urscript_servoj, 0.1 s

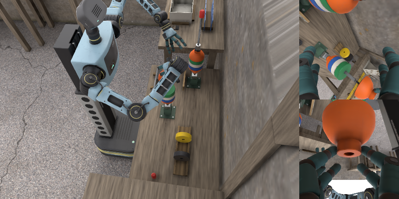R joints 70 23 -55 89 -73 97 31, 418 11 1080, -38 53 -76, -81 -59 1, 36, tips 19 -26 131, 19 26 131, -19 23 131, -19 -24 131. L joints 1 106 -16 129 -69 21 -13, 460 243 1012, 52 -52 -67, 59 -35 73, 112, tips 19 66 131, 19 -66 131, -19 -66 131, -19 66 131. Torso joints 715. Base. Camera 556 -884 2125, -16 53 -83, 98 16 -8
servoj([1.2131, 0.4014, -0.9514, 1.5587, -1.2743, 1.6999, 0.5417]) # right
rq_move(172) # right
set_thumb([0.019, -0.026, 0.131]) # right
set_index([0.019, 0.026, 0.131]) # right
set_middle([-0.019, 0.023, 0.131]) # right
set_ring([-0.019, -0.024, 0.131]) # right
servoj([0.0169, 1.8536, -0.2850, 2.2564, -1.1980, 0.3740, -0.2307]) # left
rq_move(0) # left
set_thumb([0.019, 0.066, 0.131]) # left
set_index([0.019, -0.066, 0.131]) # left
set_middle([-0.019, -0.066, 0.131]) # left
set_ring([-0.019, 0.066, 0.131]) # left
set_torso([0.715])
set_base([0.000, 0.000, 0.0000])

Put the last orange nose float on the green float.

servoj([1.1756, 0.4108, -0.9649, 1.5547, -1.2904, 1.6776, 0.5054]) # right
rq_move(181) # right
set_thumb([0.019, -0.024, 0.131]) # right
set_index([0.019, 0.024, 0.131]) # right
set_ring([-0.019, -0.023, 0.131]) # right
rq_move(1) # left
set_middle([-0.019, -0.065, 0.131]) # left
